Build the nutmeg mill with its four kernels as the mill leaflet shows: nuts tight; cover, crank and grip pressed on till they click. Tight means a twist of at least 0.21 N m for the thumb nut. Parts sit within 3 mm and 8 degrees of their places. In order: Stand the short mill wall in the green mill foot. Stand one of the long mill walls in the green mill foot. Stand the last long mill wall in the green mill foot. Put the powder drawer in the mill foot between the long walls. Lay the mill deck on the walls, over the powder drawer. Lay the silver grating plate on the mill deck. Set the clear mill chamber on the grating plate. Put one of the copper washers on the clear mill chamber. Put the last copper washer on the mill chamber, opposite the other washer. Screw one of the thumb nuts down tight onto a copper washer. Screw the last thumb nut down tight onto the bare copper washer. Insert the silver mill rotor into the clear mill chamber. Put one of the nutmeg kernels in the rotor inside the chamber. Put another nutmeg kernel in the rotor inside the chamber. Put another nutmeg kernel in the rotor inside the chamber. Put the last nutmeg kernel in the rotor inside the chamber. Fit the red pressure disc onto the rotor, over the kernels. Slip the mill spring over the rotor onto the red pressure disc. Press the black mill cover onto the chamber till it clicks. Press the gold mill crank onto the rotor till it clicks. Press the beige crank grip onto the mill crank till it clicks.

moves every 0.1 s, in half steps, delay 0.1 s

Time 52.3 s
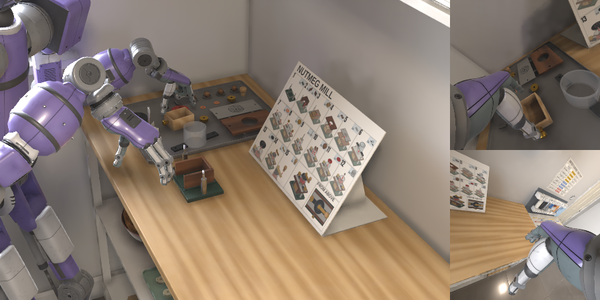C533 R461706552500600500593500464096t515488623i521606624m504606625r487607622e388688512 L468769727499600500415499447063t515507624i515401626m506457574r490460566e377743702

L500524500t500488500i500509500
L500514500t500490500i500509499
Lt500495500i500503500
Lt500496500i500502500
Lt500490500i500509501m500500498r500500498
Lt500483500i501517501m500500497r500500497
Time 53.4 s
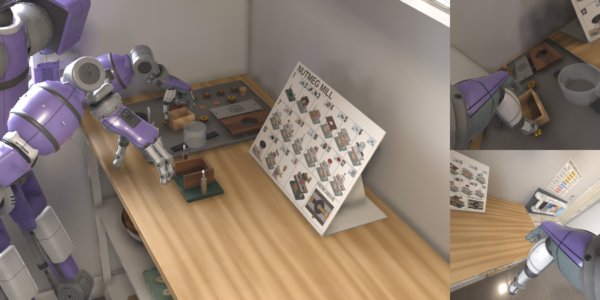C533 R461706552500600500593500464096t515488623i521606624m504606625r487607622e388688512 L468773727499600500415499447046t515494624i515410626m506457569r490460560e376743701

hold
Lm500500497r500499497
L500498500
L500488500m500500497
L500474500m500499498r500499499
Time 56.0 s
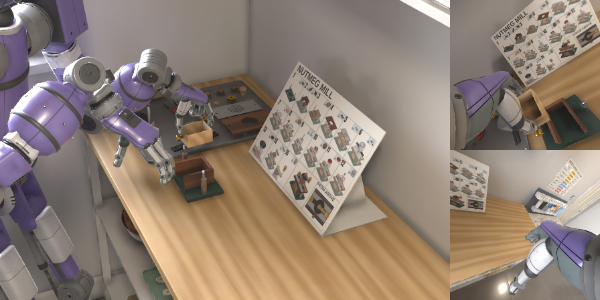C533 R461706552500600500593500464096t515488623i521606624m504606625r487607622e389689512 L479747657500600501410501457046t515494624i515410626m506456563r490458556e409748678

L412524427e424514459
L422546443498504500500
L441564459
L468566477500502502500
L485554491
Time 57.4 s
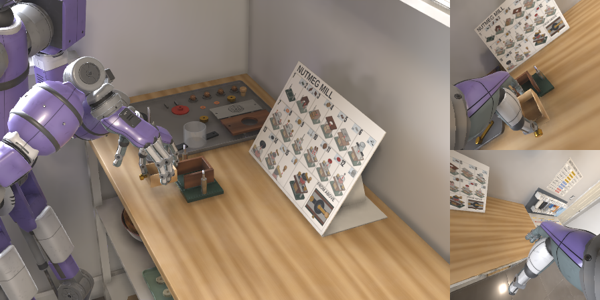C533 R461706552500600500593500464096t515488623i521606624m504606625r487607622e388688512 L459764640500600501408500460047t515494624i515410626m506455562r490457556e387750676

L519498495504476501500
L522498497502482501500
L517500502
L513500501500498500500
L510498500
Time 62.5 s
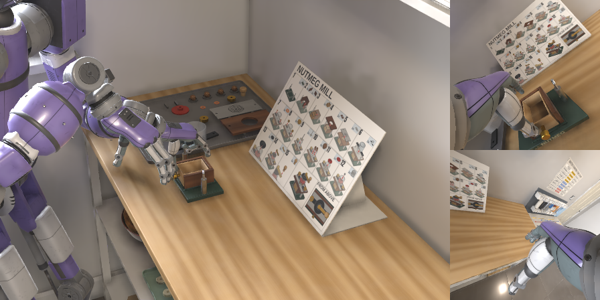C533 R461706552500600500593500464096t515488623i521606624m504606625r487607622e389689512 L480767652522597512410525463057t515503624i515405626m506457574r490460566e397748690

L495500497
L489502497
hold
L498500499
hold
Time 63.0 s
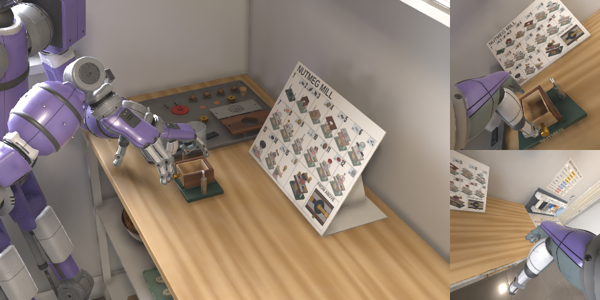C533 R461706552500600500593500464096t515488623i521606624m504606625r487607622e389689512 L479767651522597512411525463056t515502624i515405626m506457574r490460566e396748690

hold
L500472502
L504444507500504500500t500503500i500496500
L515432527500516502500t500508499i500491499e533486533
L529436553499532506500t500508499
L543448576498548509500
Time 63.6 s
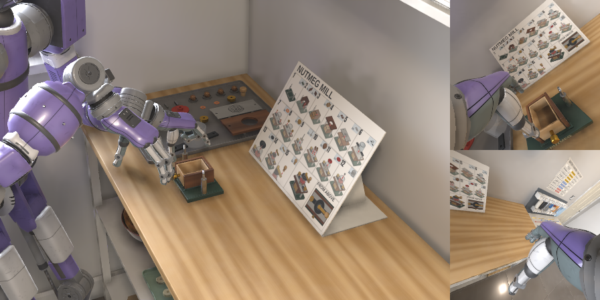C533 R461706552500600500593500464096t515488623i521606624m504606625r487607622e388688512 L481756655522597510407524471065t515507624i515398625m506457574r490460566e402745697

L548464589498558511500
L548472585500560508500
L543480576498560509500
L545488575498560511500
L549490585500562508500
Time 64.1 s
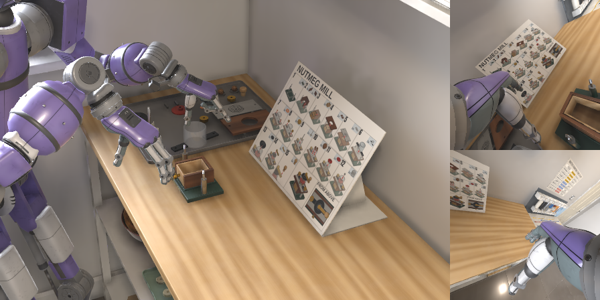C533 R461706552500600500593500464096t515488623i521606624m504606625r487607622e388688512 L493748677515599500404515523069t515511623i515396624m506457574r490460566e406724729

L553498590500560508500e529414559
L556504595502560508500e546426536
L559508599504558507500e563442513
L559510599506556507500e579456493
L552512588503550505500e584466480
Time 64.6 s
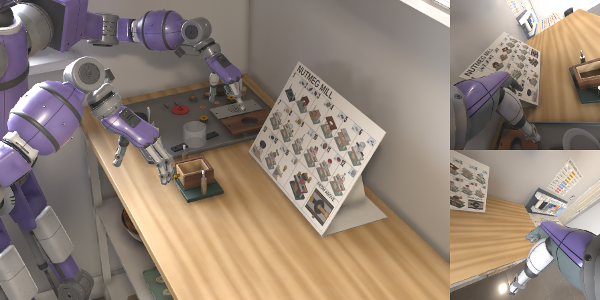C533 R461706552500600500593500464096t515488623i521606624m504606625r487607622e388688512 L507748702505600497430506571069t515511623i515396624m506457574r490460566e421705736

L542514572503540503500e579480468
L536512563504532501500e576486459
L529510553504524501500
L521506534502516501500
L510506514502508501500
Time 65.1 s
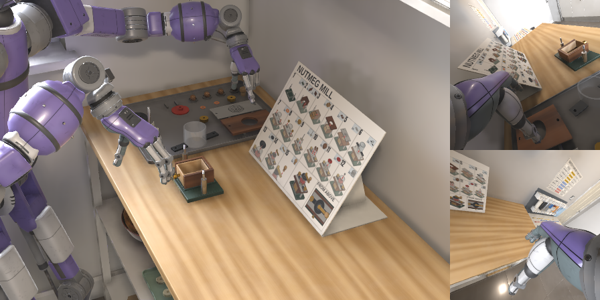C533 R461706552500600500593500464096t515488623i521606624m504606625r487607622e388688512 L517751719502600497456503590069t515511623i515396624m506457574r490460566e440701726

L503502503
hold
hold
Li501500500m500500501
Li503499500m499499510
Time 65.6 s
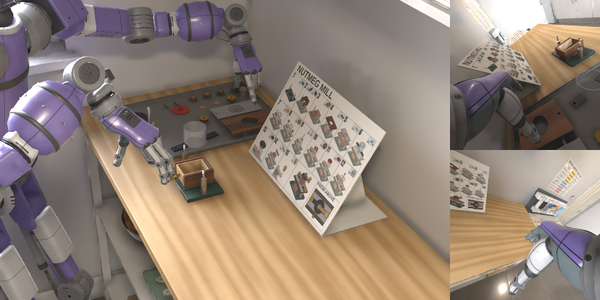C533 R461706552500600500593500464096t515488623i521606624m504606625r487607622e388688512 L518752720501600498458502591069t515511623i515397624m506457574r490460566e441701726

Lt500501500i505498500m499489531
Li507498500m499460546
Lt500501500i506499500m501447538
Lm501457518
Lm501474502
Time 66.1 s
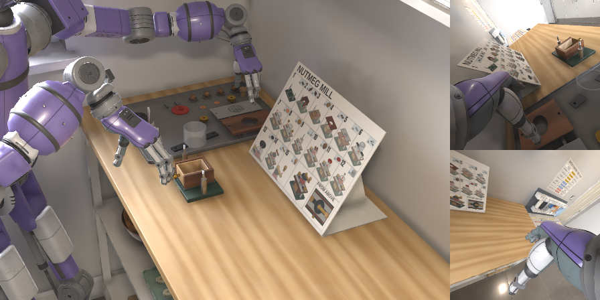C533 R461706552500600500593500464096t515488623i521606624m504606625r487607622e388688512 L518751720501600498458502591096t515512623i523394624m506407626r490460566e441701726

Lm500487499
hold
R500508500 L500508500500500502500m500497500
R502528500500500502500e504510491 L498526500501500504500e505530495
R502546500501500504500e510524483 L496546501e503560497
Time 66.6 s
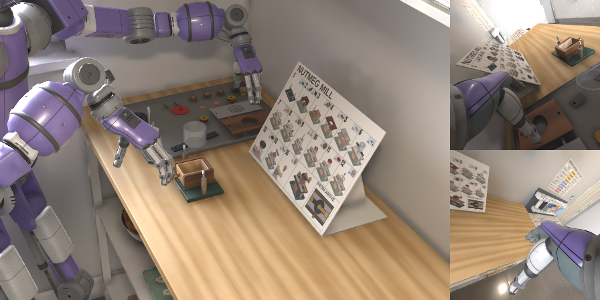C533 R461707552500600500593500464096t515488623i521606624m504606625r487607622e388689512 L518752720500600498458502591096t515512623i524394624m506394625r490460566e441701725

R500554500e514540482 L496556501e500574500
R500536500e511536485 L502538501e500564500
R498526500500500498500e511532487 L502528500e500556502
R498510500499500496500e512522491 L504512499500500498500e500542502
R500496500e505506495 L504496499e500522500
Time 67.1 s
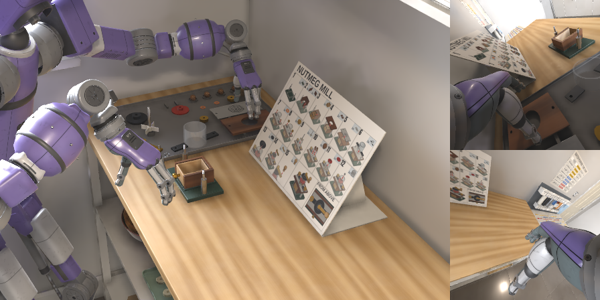C533 R461719552499600500593501464096t515488623i521606624m504606625r487607622e392699508 L518764720500600499458501591096t515512623i524394624m506394625r490460566e441720725

L502492500500500498500
hold
hold
hold
L514516517t500498500i500501500m500501500
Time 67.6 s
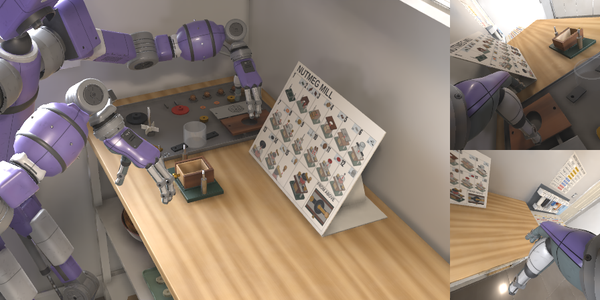C533 R461718552500600500593500464096t515488623i521606624m504606625r487607622e392698508 L518763720501600498458502591096t515512623i524394624m506394625r490460566e441720725

L527526528t500493502i500504501m500504500r500500499
L523518519t500499500i500501500m500502500r500500501
L508506506r500500501
R498500500
hold
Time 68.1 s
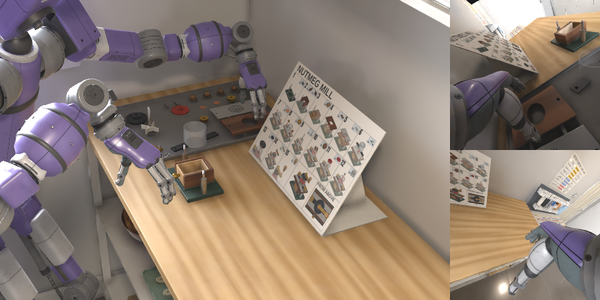C533 R461718552500600500593500464096t515488623i521606624m504606625r487607622e392698508 L522767724500600498458502591096t515510623i524396625m506396625r490460566e448717721

hold
hold
hold
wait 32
L500522498
L500540498
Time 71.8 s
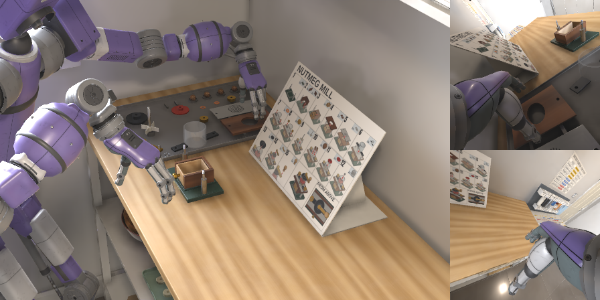C533 R461718552500600500593500464096t515488623i521606624m504606625r487607622e392698508 L522767724501600498458502591096t515510623i524396625m506396625r490460566e448717721

L500540498
L500530500t500493501i500506501m500502500
L498526499t500491501i500508501m500508500
L500524500t500492501m500505500
L499516502i500504500m500505500
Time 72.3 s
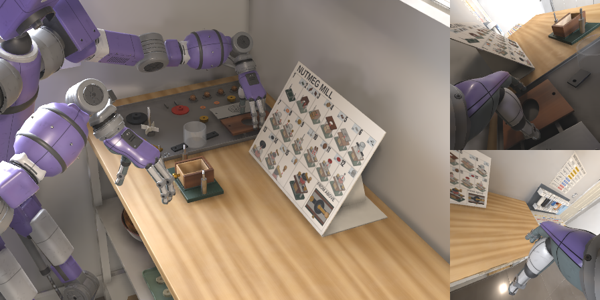C533 R461718552500600500593500464096t515488623i521606624m504606625r487607622e392698508 L521776724501600498458502591087t515504624i524403626m506401625r490460566e450719718

L499508502t500495501i500501500m500501500
L499504504t501488501i500506501m500504500r500500498
Lt501487501m500505500r500500497
Lt500487501i499508501m500506500r500500497
Lt500486502i499509502m500507501r500500497
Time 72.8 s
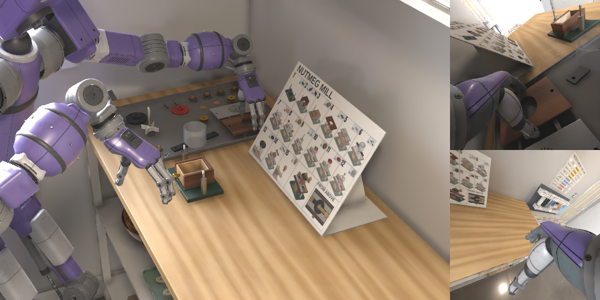C533 R461718552500600500593500464096t515488623i521606624m504606625r487607622e392698508 L521777724501600498458502591088t515504624i524401625m506401625r490460565e450719718

Lt500485502i499510502m500508501r500500497
Lt500484502r500500497
Lt500483501i499511501m500509500r500500497
Lt501481501
L500502502t501480501i499512502m500510500r500499498
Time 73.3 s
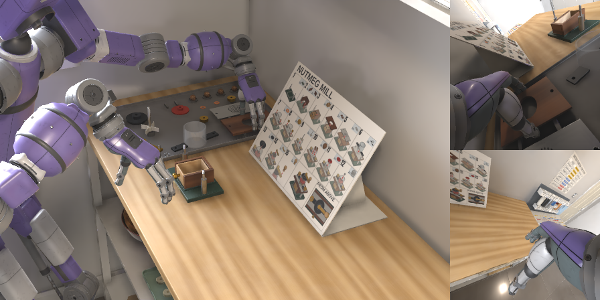C533 R461718552500600500593500464096t515488623i521606624m504606625r487607622e392698508 L521777724501600498458502591087t515503624i524402625m506401625r490460559e450719718

L498490500
L498476500
L500464502r500499498
L502462500t499509499i501496499m500498500r500501508
L500474500t499515499i501493498
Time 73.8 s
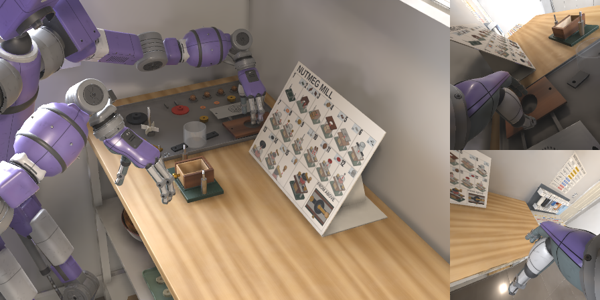C533 R461718552500600500593500464096t515488623i521606624m504606625r487607622e392698508 L521771724501600498458502591062t516488625i523412627m506410626r490459559e448718720

hold
hold
hold
Lt500504500i500496500m500496500
Lt500509500i500494501m500491500
Lt500509499i500492500m500491500
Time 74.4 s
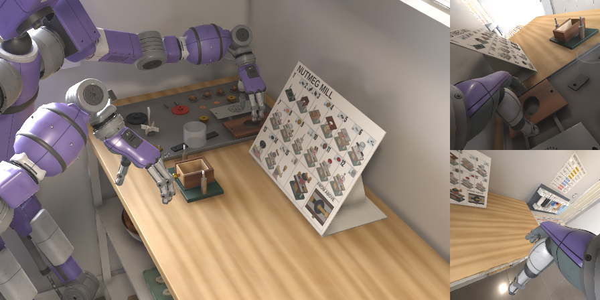C533 R461718552500600500593500464096t515488623i521606624m504606625r487607622e392698508 L521770724501600498458502591085t515503624i524403625m506403626r490460566e448718721

Li500495499
hold
hold
hold
hold
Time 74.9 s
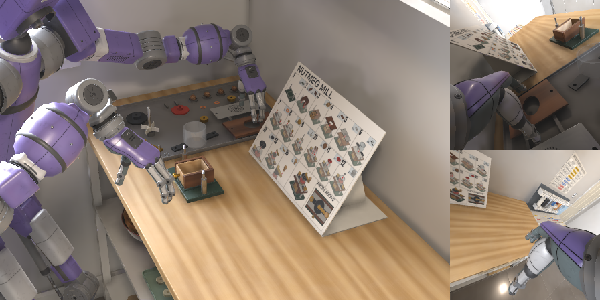C533 R461718552500600500593500464096t515488623i521606624m504606625r487607622e392698508 L521770724501600498458502591096t515510623i524400626m506396626r490460566e448718721

L500486500
L500476500
L500482500
hold
hold
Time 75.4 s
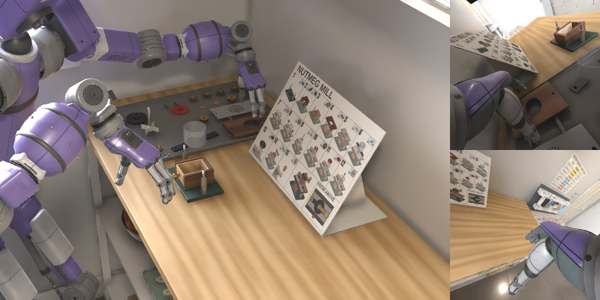C533 R461718552500600500593500464096t515488623i521606624m504606625r487607622e392698508 L521766724501600498458502591096t515510623i524401626m506396626r490460566e447717722

hold
L501500498
hold
L501500498
hold
hold
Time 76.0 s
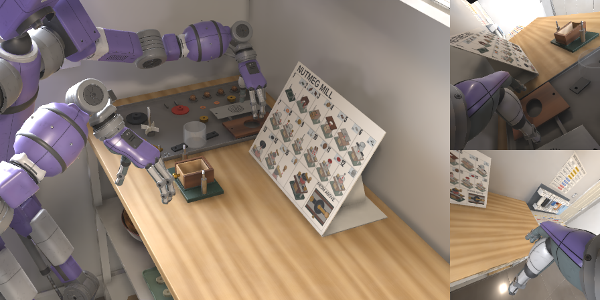C533 R461718552500600500593500464096t515488623i521606624m504606625r487607622e392698508 L522766724501600498458502591096t515510623i524401626m506396626r490460566e447717721

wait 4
L505502488500498500500
L511502477500496500500
L508500482
hold
hold
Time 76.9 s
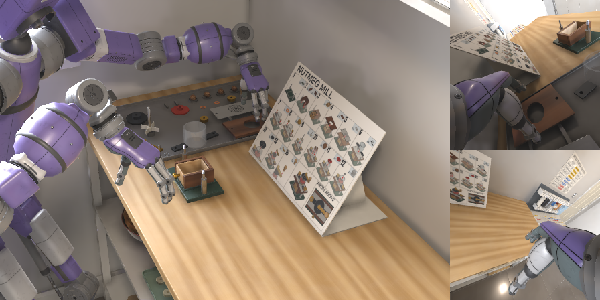C533 R461718552500600500593500464096t515488623i521606624m504606625r487607622e392698508 L523766721500600498457502590096t515510623i524401626m506396626r490460566e447718721

L500500500
hold
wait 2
L500522500500498500500
L500542498
L500542498
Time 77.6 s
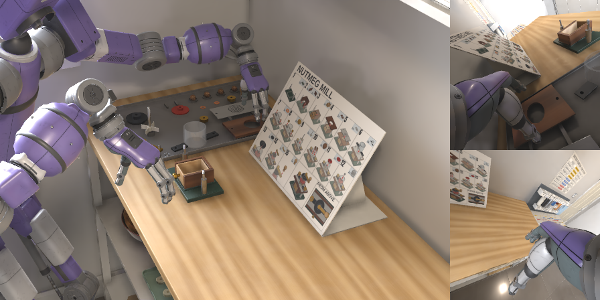C533 R461718552500600500593500464096t515488623i521606624m504606625r487607622e392698508 L523770721501600498456502590096t515510623i524401626m506396626r490460566e447720720

L500532500t500494501i500498499m500502500
L500526500t500492501i500504499m500508500
L500522500t500493501i500505499m500509500
L500514500t500495500i500502499m500504500
Lt500496501i500498500
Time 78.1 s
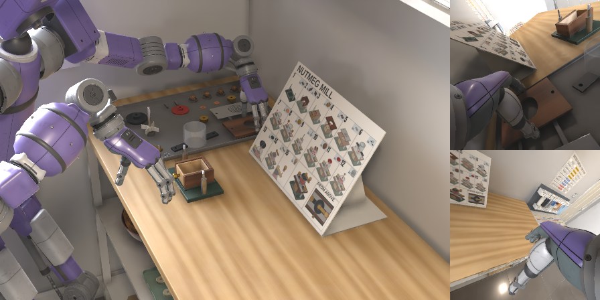C533 R461718552500600500593500464096t515488623i521606624m504606625r487607622e392698508 L523777720501600498456502590088t515505624i524403625m506403625r490460566e449721718

Lt500490502i500501501m500502500r500500499
Lt501489502i500504501m500504500r500500497
Lt501488501i500506501m500506500
Lt501488501r500500497
Lt500486501i499506501m500507500r500500497
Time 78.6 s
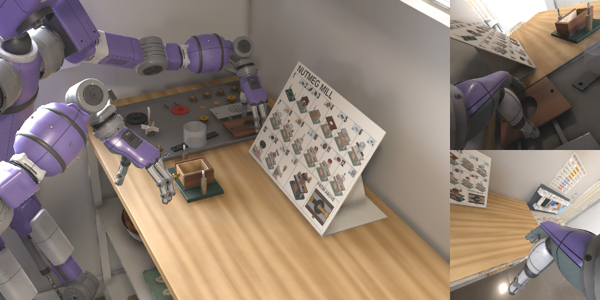C533 R461718552500600500593500464096t515488623i521606624m504606625r487607622e392698508 L523777720501600498456502590088t515504624i524402626m506402625r490460563e449721718

Lt500485501i499507501
Lt501484502m500508501r500500497
Lt501482502i500508502r500499498
Lt501481502i500509502m500509501r500499498
L500490500
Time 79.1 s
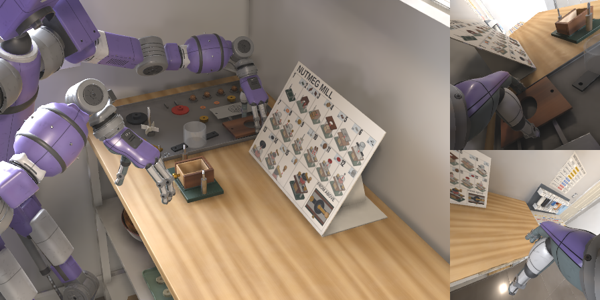C533 R461718552500600500593500464096t515488623i521606624m504606625r487607622e392698508 L523777720501600498456502590087t515504624i524402626m506402625r490459559e449721718

L500476500500500500500t501481501m500510500r500499498
L500466500
L500462500t500486500i500500499m500512499r500499498
L500472500t500488500i500501499
Lt499488500m500514499
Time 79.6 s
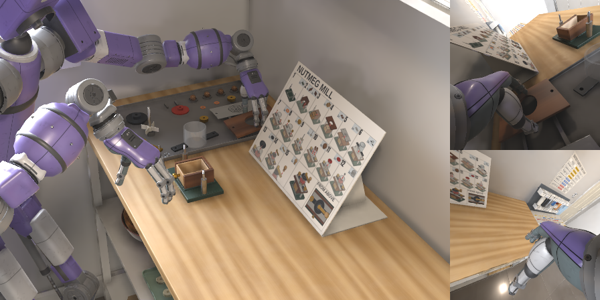C533 R461718552500600500593500464096t515488623i521606624m504606625r487607622e392698508 L523770720501600498456502590076t516496625i523410627m506401626r490457556e447720720

Lt499487500i500502500m500515499
hold
Lt500490500m500510500
Lt500497500m500503500
Lt500501500i500499500m500499500
Lt500501500i500498500m500498500
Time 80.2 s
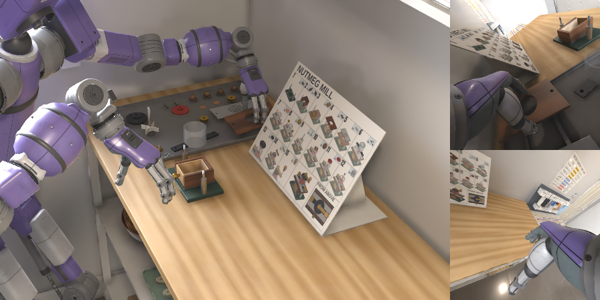C533 R461718552500600500593500464096t515488623i521606624m504606625r487607622e392698508 L523770720501600498456502590076t515497625i523411627m506401625r490457556e447720720

Lt500502500i500497500m500498500
Lt500508500i500492500m500495500r500501503
Lt500511499i500491500m500495500r500501505
Lt500509499i500492499r500501505
Li500494499m500500499r500501506
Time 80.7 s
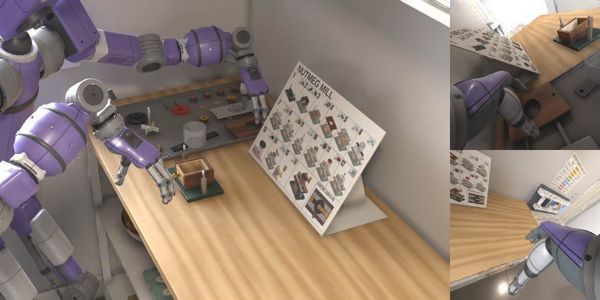C533 R461718552500600500593500464096t515488623i521606624m504606625r487607622e392698508 L523770720501600498456502590092t515506625i524402627m506396626r490458559e447720720

Lm500501500r500501505
Lt500501500i500498499
hold
Lr500500501
hold
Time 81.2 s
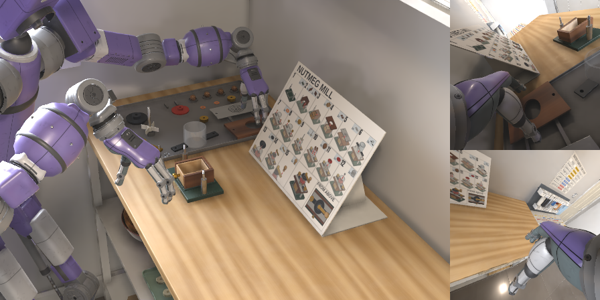C533 R461718552500600500593500464096t515488623i521606624m504606625r487607622e392698508 L523770720501600498456502590096t515510624i523401626m506396626r490460566e447720720

hold
L500488500
L500478500
L498482500
hold
hold
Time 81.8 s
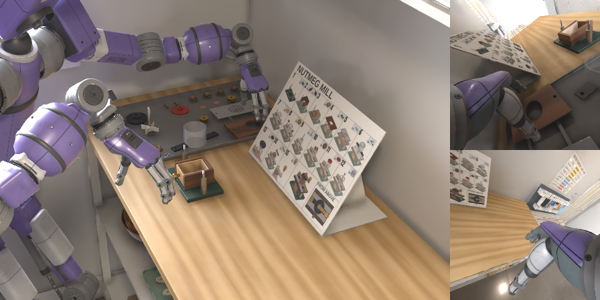C533 R461718552500600500593500464096t515488623i521606624m504606625r487607622e392698508 L523766720501600498456502590096t515510624i523401626m506396626r490460566e447719721

hold
hold
L502500501
hold
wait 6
L502522493
